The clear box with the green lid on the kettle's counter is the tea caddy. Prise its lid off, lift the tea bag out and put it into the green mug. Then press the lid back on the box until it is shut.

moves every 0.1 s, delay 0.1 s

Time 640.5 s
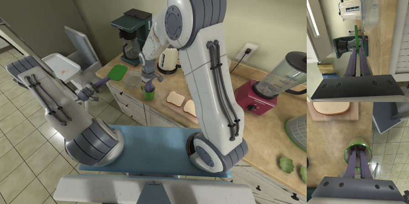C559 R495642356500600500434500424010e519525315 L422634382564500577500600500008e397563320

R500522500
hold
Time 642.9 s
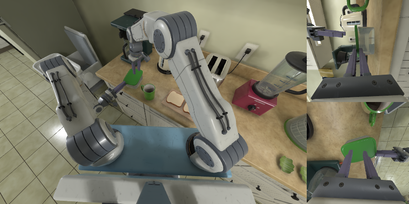C559 R471628390487598511434500425032e513540324 L451641377564495577504600503008e408570331

R492523512
R496513506
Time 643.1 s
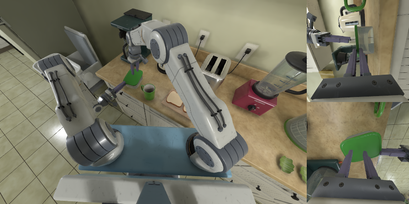C559 R468633393485598513434500424032e512545326 L451641377564496577501600504008e408570331

R499504502501500501500
hold
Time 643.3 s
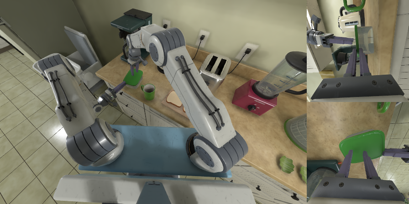C559 R467635394485598513434500424032e512546327 L451641377564496577501600504008e408570331

hold
R500500500
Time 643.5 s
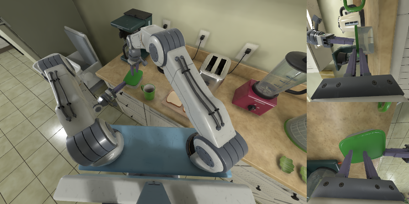C559 R467635394484598513434500424032e512545327 L451641377564496577501600504008e408570331

L500500500499500501500
L500500501
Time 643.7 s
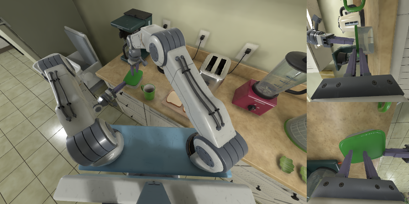C559 R467635394484598514434500424032e512546327 L451641377564496577501600504008e408570331

L500500502497500501500
L500500502496500502500
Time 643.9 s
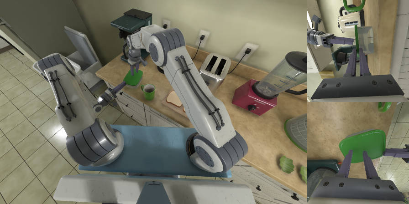C559 R467635394484598514434500424032e512546327 L451641377564497577500600503008e408569331

L500500501496500502500
hold
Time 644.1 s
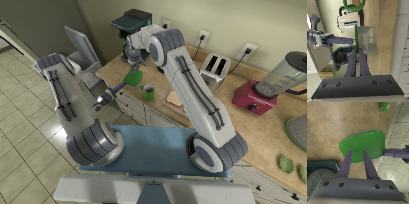C559 R467635394484598514434500424032e512546327 L451641378564500577500600501008e408568331

hold
hold
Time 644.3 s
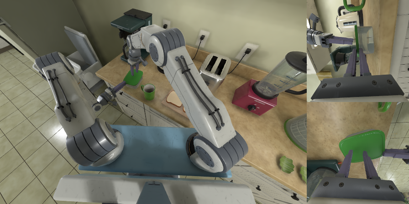C559 R467636394484598514434500424032e512546327 L451641378564501577499600500008e408567331

R501504501500500500467
R503508502 L500501500
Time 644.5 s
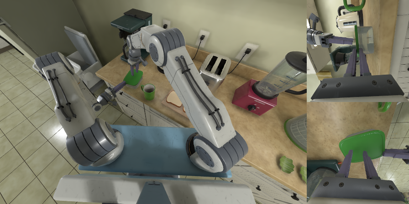C559 R467636394484598514434500424031e512546327 L451641378564501577499600500008e408567331

R504512503
R503512502 L500502500
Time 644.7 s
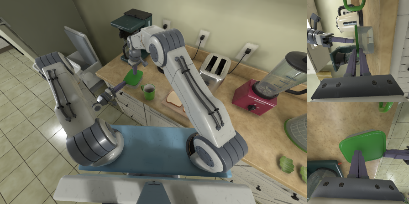C559 R468638395484598513434500424000e512547327 L451641378564501577499600500008e408567331

R502512502 L500504500
R501512501 L500507500
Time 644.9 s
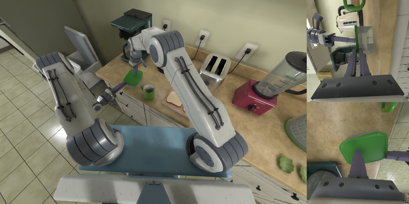C559 R468639395484598514434500424000e512548328 L451641378564500577500600500008e408568331

R501516500 L500512500499500501500
R500520500 L500516500
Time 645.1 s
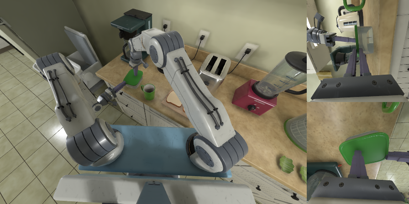C559 R468640395484598514434500424000e512548328 L451642378564499577500600501008e408569332

R500521500 L500516500
hold
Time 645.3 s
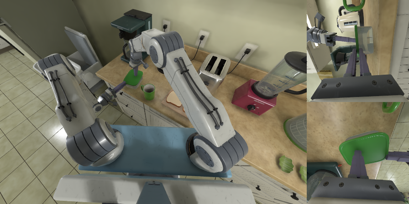C559 R468640396484598515434500424000e512549329 L451642378564498577501600502008e408570332

hold
hold
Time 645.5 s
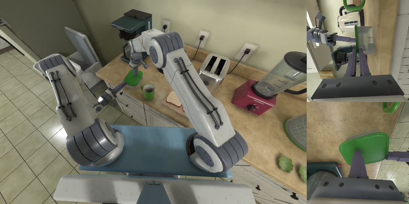C559 R468641396484598515435500424000e512549329 L451642379564497577501600503008e408571333

R501514500 L500508500
R500507500 L500502500
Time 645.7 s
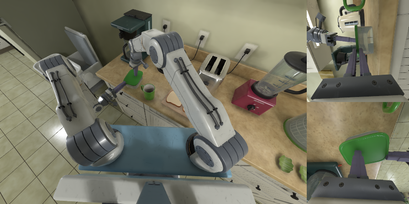C559 R468641396484598514434500424000e511549329 L451642379564497577501600503008e408571333

R500497500 L500500500
R500487500
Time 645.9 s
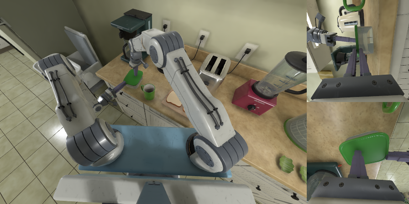C559 R468640396484598514434500424000e512548329 L451642378564499577500600501008e408569332

R500476500 L500498501497500502500
R500467500 L500497501497500503500
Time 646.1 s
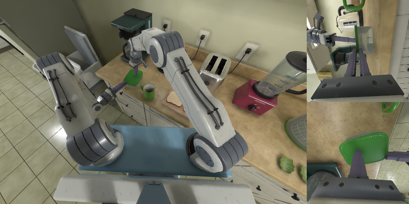C559 R469637395485598513434500424000e512547328 L451641378564501576500600500008e408567331

R500467500 L500496501497500503500
R500472500 L500496501497500503500
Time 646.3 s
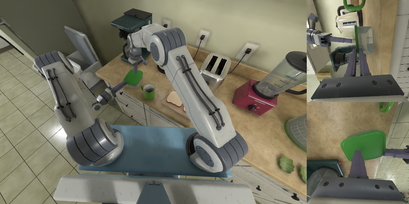C559 R469632395484598514434500425000e513544327 L451640378564503576498600498008e409565331

R500481500
hold
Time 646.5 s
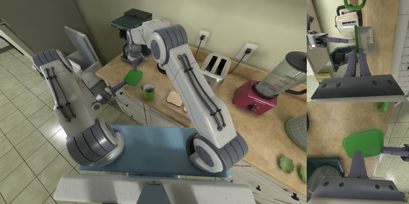C559 R469628395484598514434500425000e513543326 L451640378564505576497600497008e409564331

L501500500
L501500500
